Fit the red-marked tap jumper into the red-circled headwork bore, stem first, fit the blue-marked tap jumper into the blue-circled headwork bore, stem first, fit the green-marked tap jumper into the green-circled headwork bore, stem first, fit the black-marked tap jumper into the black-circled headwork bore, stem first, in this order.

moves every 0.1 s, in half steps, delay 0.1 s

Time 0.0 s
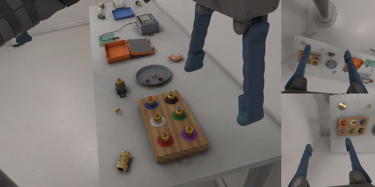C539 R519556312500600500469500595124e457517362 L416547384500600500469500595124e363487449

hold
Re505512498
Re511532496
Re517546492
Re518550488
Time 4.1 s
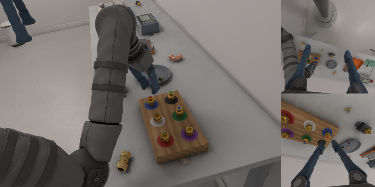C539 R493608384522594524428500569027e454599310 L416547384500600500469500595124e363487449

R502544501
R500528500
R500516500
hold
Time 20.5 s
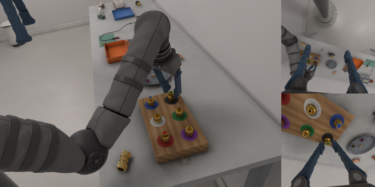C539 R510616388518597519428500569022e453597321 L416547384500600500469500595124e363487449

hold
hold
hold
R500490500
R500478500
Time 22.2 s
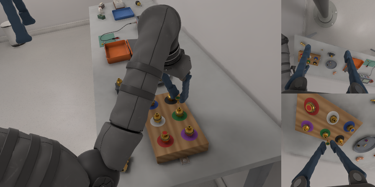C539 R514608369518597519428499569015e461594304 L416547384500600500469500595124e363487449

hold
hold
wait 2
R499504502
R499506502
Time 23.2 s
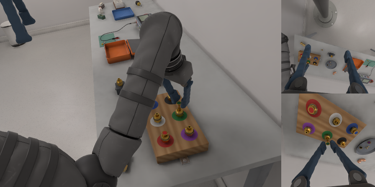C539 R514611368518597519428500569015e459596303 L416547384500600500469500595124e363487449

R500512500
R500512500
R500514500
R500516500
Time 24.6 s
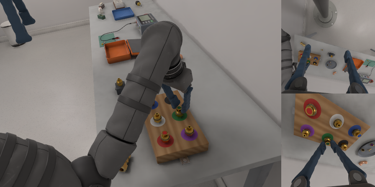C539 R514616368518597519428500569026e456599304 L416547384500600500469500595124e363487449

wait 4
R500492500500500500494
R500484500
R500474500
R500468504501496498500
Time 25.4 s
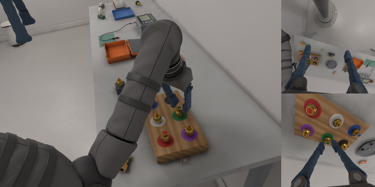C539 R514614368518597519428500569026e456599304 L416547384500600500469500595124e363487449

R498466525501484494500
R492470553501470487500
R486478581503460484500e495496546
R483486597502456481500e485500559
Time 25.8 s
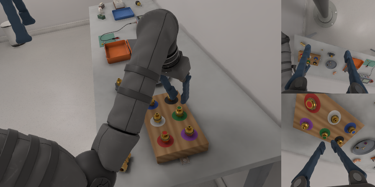C539 R513609373520596521421503561021e459596305 L416547384500600500469500595124e363487449

R483492606503456479500e477502566
R482496608503456479500e469504569
R484500600502458477500e466508561
R485502587500456476500e461510557
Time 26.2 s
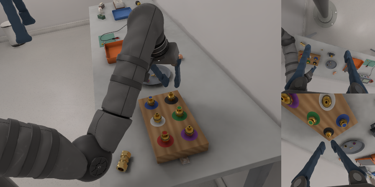C539 R510608391524593528408512538021e456596316 L416547384500600500469500595124e363487449

R490504557494446475500e470510537
R494502528485432474500e481506518
R500500504477416468500e495504502
R500500500470402465500e498502499
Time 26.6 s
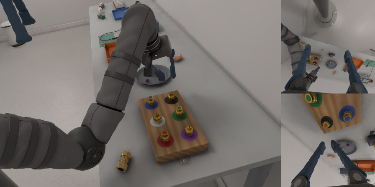C539 R508608401528590533404528504021e451597324 L416547384500600500469500595124e363487449

R500500500467394461500e498502499
R500500500467392461500e500500500
R500500500467392461500e498500499
R500500500467392461500e500500500
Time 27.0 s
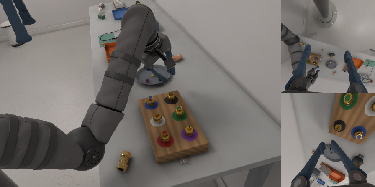C539 R508608401528590533430542443021e451597323 L416547384500600500469500595124e363487449

R500500500465392460500e500500500
R500500500465392460500e500500500
R500500500465392460500e500500500
R500500500467392461500e500500500
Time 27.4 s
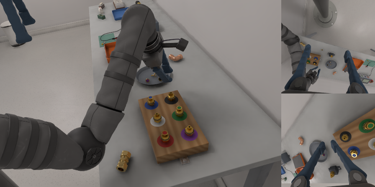C539 R508608401528590533490537407021e451597323 L416547384500600500469500595124e363487449

R500500500470402465500e500500500
R500500504474414469500e492504507
R496504529483432470500e475506526
R489506559490444474500e465506539
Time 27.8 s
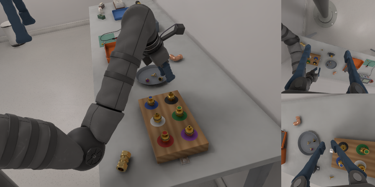C539 R508608401528590533549516414021e451597324 L416547384500600500469500595124e363487449

R486512586494454473500e461504548
R484516600497458472500
R482526604499460473500e443504560
R482534599500462471500e438506556
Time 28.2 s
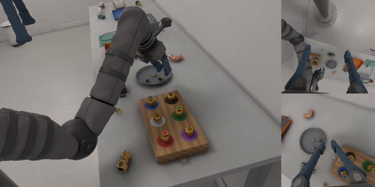C539 R506610415532587538573503432021e445598331 L416547384500600500469500595124e363487449

R486542579501466474500e442512537
R490544557502472475500e455516513
R495532531503484484500
hold
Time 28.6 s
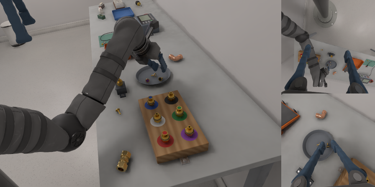C539 R504617429536582545585492448021e436599338 L416547384500600500469500595124e363487449

hold
hold
R500500500
R500504500
R500526500500504500500
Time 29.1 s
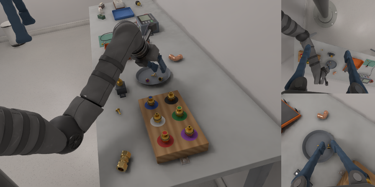C539 R503618429537581546585490449021e434600338 L416547384500600500469500595124e363487449

R500550500500510500500
R500554500
R500540500
R500522500
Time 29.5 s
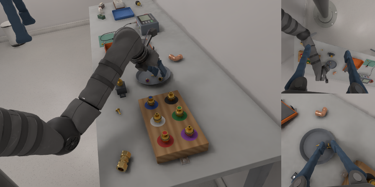C539 R503625430538581545583491445021e430601338 L416547384500600500469500595124e363487449

R497514503
R494508504
R495506502
R497504501
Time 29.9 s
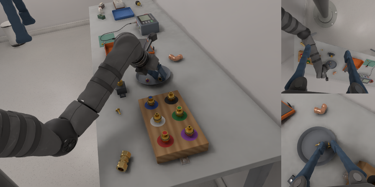C539 R503628430539581545583490445021e429602338 L416547384500600500469500595124e363487449

hold
hold
hold
hold
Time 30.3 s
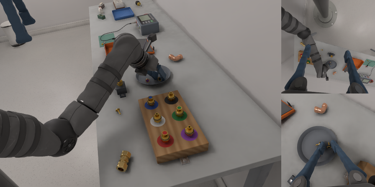C539 R503628430539581545583490445021e429602338 L416547384500600500469500595124e363487449

R500500500500500500479
hold
hold
hold
hold
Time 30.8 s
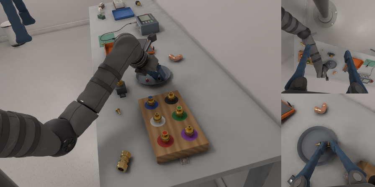C539 R503628430539581545583490445016e429602338 L416547384500600500469500595124e363487449

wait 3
R500492500
R500482500
R500468500
R501458498500502500500
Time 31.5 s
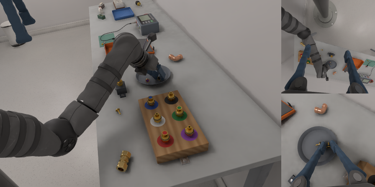C539 R503627430539580545583490445015e429602338 L416547384500600500469500595124e363487449

R502440490506514507500
R506428476511526514500
R510420452517536521500
R516426430519538522500e519502482
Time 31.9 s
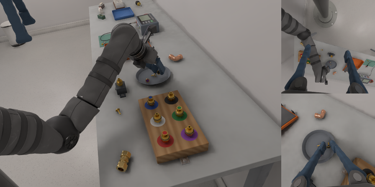C539 R503618428539580545579495439015e430601339 L416547384500600500469500595124e363487449

R519440414519540522500
R516458415520540524500
R512478440523550528500
R507490470528562535500
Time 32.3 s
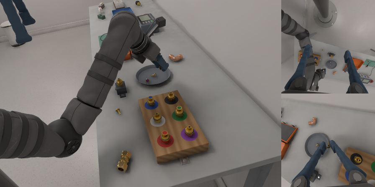C539 R506607415539580545563512423015e433602336 L416547384500600500469500595124e363487449

R501498492536578542500
R500500500542590549500e460490541
R500502500545596551500e478496521
R501502498547598552500e497500503
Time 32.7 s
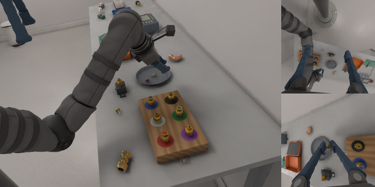C539 R506605412539581545520540411015e426601342 L416547384500600500469500595124e363487449

R500502500549598553500e502502496
R500500500549598553500e503502497
R500500500548598554500e503500497
R500500500548598554500e498498504
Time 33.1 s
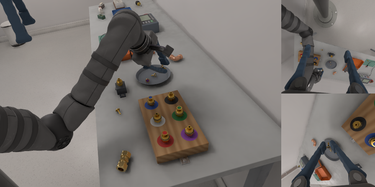C539 R507606412539580545455559433015e425601342 L416547384500600500469500595124e363487449

R500500500548598554500e498498504
R500500500547596552500e499500502
R500500500544588548500e500500500
R499500493540578544500e501504494
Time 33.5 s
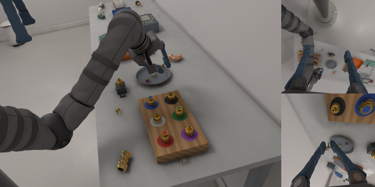C539 R507606412539581544413548489015e425601343 L416547384500600500469500595124e363487449

R495504456532564536500e492516479
R495508414525552528500e481530463
R500508388521542522500e480534456
R507504387519538522500e487528461
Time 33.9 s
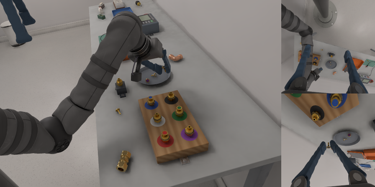C539 R506606405539580544410525535015e424603340 L416547384500600500469500595124e363487449

R510506404516532518500e492520468
R509512421512526516500e493514477
R505520450507516510500e489512484
R504522476
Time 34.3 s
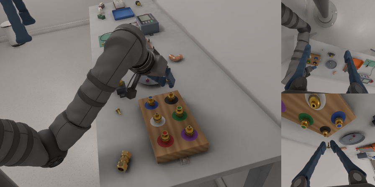C539 R507607388539580545417510555015e422607334 L416547384500600500469500595124e363487449

R501520494
R501516498500502500500
hold
hold
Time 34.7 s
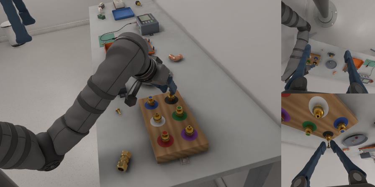C539 R508611385539580545419507558015e419608333 L416547384500600500469500595124e363487449

hold
hold
R500504500
R500506500
R500510500
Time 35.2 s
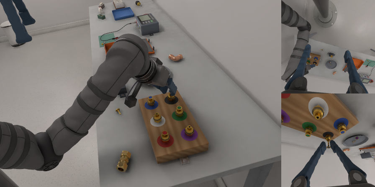C539 R508611385539580545419507558015e419608333 L416547384500600500469500595124e363487449

R500508500
R500510500e500504491
R500510500e506506483
R500512500e508508477
